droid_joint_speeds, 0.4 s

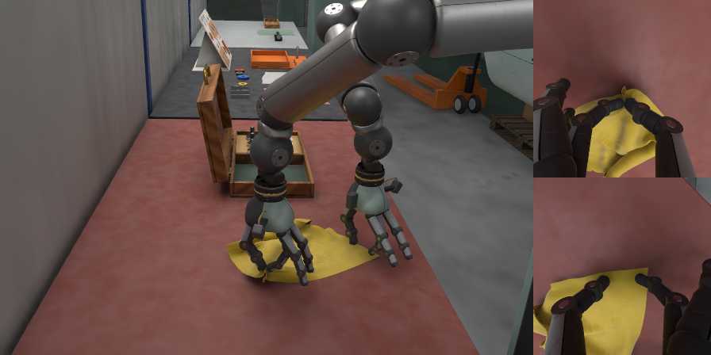R joints 76 13 -115 106 -66 -21 55, 357 -30 18, -1 1 -100, -60 80 1, 35, tips 0 -27 145, 23 102 129, 0 26 146, -23 103 129. L joints 89 11 -127 75 -53 8 -42, 568 98 44, 0 1 -100, 94 -33 0, 0, tips 0 12 143, 23 -77 145, 0 -5 144, -23 -77 145. Torso joints 846. Base. Camera 609 989 611, -4 -92 -40, -100 3 2

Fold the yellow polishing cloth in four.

[0.00, -0.01, 0.00, -0.01, 0.00, 0.00, -0.01, 0.78, 0.000, 0.010, -0.001, 0.000, 0.000, 0.000, 0.000, -0.009, -0.001, 0.000, 0.000, 0.000, 0.00, 0.00, 0.00, -0.01, 0.00, 0.01, 0.00, 1.00, 0.000, 0.000, 0.000, 0.000, 0.000, 0.000, 0.000, 0.000, 0.000, 0.000, 0.000, 0.000, -0.001, 0.000, 0.000, 0.000]
